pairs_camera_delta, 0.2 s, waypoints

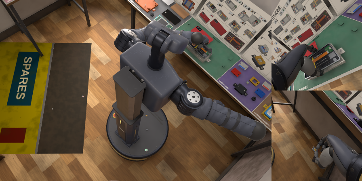R 522 124 1601, -12 36 92, 39 -84 38, 3, tips 18 33 106, 19 59 108, 7 43 69, -10 41 62, -21 40 56. L 440 -293 1575, -6 36 93, -75 60 -28, 73, tips 15 -5 125, 24 -93 126, 6 -93 125, -10 -43 56, -22 -42 51. Base. Camera 2164, 4 -40 -92

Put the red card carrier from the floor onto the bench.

R: position x=+0 y=+0 z=+0 grip=-3 thumb thumb_x=+0 thumb_y=+1 thumb_z=-1 index index_x=+1 index_y=-3 index_z=-2 middle middle_x=+0 middle_y=+0 middle_z=+1 ring ring_x=+0 ring_y=+0 ring_z=+0 little little_x=+0 little_y=+0 little_z=+0 | L: position x=+0 y=+3 z=+5 rotation rx=-0.7 ry=+0.3 rz=-0.2 grip=-15 thumb thumb_x=+1 thumb_y=-17 thumb_z=+0 index index_x=-1 index_y=+9 index_z=+1 middle middle_x=+0 middle_y=+8 middle_z=+0 ring ring_x=+0 ring_y=+0 ring_z=+0 little little_x=+0 little_y=+0 little_z=+0 | base forward=+0 left=+0 turn_left=+0.0
